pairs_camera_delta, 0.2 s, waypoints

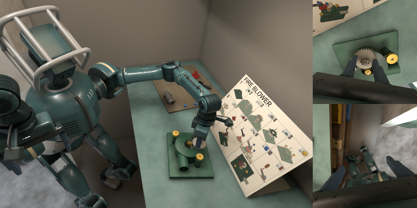R -293 138 489, -1 74 67, -81 39 -44, 110. L 182 154 788, -2 75 66, -43 60 -68, 40. Base. Camera 733, 1 -75 -67

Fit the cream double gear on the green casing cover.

R: position x=+0 y=+0 z=+0 | L: position x=+0 y=-16 z=-14 rotation rx=+0.0 ry=-0.1 rz=+0.1 | base forward=+0 left=+0 turn_left=+0.0
